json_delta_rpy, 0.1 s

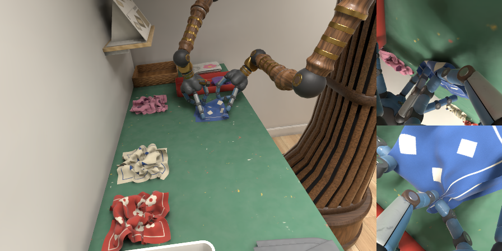R 618 -174 19, -26 -11 -96, 97 -1 -26, 0, tips 0 -15 181, 146 0 157, 0 3 171, -145 0 158. L 508 -175 39, 71 -2 -71, -71 -4 -70, 0, tips 0 8 177, 146 0 157, 0 -9 172, -146 0 157. Base. Camera 705 1048 644, -1 -85 -52, -99 7 -10

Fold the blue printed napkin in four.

{"right": {"position": {"x": 0.2, "y": -5.7, "z": 0.3}}, "left": {"position": {"x": 0.4, "y": -5.5, "z": 0.0}}}
